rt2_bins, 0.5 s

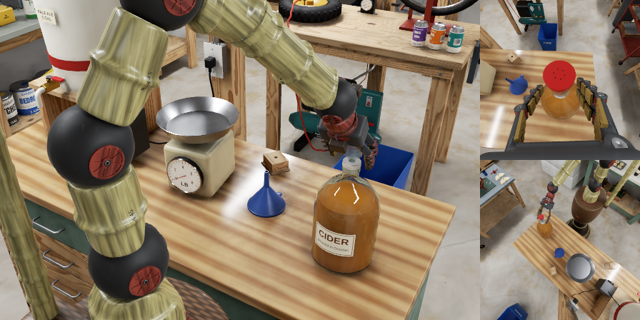R 603 -150 323, 62 6 -78, 10 -99 0, 75. Base. Camera -379 -494 974, 70 46 -55, 54 -84 -2

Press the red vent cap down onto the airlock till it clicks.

0 105 126 159 127 131 127 110 128 128 128
